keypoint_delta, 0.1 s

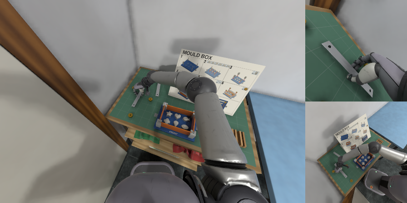R -94 555 460, 0 100 0, -94 0 33, 23, tips 13 22 105, 20 56 106, 5 58 105, -8 34 55. Base. Head 0 54. Camera 1350, 0 81 58, 100 0 0

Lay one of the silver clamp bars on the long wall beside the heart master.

R500503500482500506516500494t500504500i500495500m500495500r500500500 B500500500
